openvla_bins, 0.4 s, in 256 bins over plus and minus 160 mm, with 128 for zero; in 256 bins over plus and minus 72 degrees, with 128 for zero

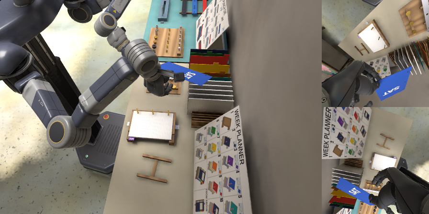R 33 -98 738, 46 -35 82, -23 84 49, 29, tips 15 25 124, 23 68 125, 6 69 125, -10 40 66, -22 39 59. L -25 -159 816, 97 24 4, 23 -84 -50, 0, tips 15 -41 124, 25 -52 125, 4 -51 125, -10 -43 56, -22 -41 51. Base. Camera 956, -5 -55 -84

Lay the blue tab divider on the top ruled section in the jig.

132 124 133 126 130 127 66 128 130 128 128 126 128 128 126 128 128 128 128 128 128 128 128 128 128 128 128 128 0 128 128 128 128 128 128 128 128 128 128 128 128 128 128 128 128 128 128
